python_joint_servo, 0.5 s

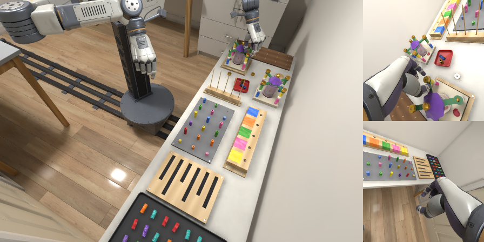R joints 97 54 -92 130 -121 91 -89, 485 -193 1010, 0 0 -100, 97 -26 0, 17, tips 15 24 125, 15 69 126, 6 43 74, -10 40 66, -22 39 60. L joints 111 71 -125 110 68 -42 40, 551 341 922, 0 0 -100, -98 18 0, 14, tips 15 -26 124, 15 -68 125, 6 -44 74, -10 -40 66, -21 -39 59. Torso joints 675. Base. Camera 1014 -471 1517, -44 38 -81, 61 79 4
right.servo_j([1.695, 0.941, -1.605, 2.274, -2.119, 1.582, -1.553])
right.gripper.move(0.017)
right.move_thumb(0.015, 0.024, 0.125)
right.move_index(0.015, 0.069, 0.126)
right.move_middle(0.006, 0.043, 0.074)
right.move_ring(-0.010, 0.040, 0.066)
right.move_little(-0.022, 0.039, 0.060)
left.servo_j([1.929, 1.234, -2.182, 1.911, 1.184, -0.729, 0.692])
left.gripper.move(0.014)
left.move_thumb(0.015, -0.026, 0.124)
left.move_index(0.015, -0.068, 0.125)
left.move_middle(0.006, -0.044, 0.074)
left.move_ring(-0.010, -0.040, 0.066)
left.move_little(-0.021, -0.039, 0.059)
torso.move(0.675)
base.move(0.000, 0.000, 0.000)

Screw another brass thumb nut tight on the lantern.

right.servo_j([1.693, 0.942, -1.606, 2.273, -2.121, 1.581, -1.554])
right.gripper.move(0.018)
right.move_ring(-0.010, 0.041, 0.066)
right.move_little(-0.021, 0.039, 0.059)
left.servo_j([1.833, 1.010, -2.088, 1.942, 0.941, -1.363, 1.833])
left.move_thumb(0.015, -0.027, 0.124)
left.move_index(0.015, -0.067, 0.125)
left.move_ring(-0.010, -0.040, 0.065)
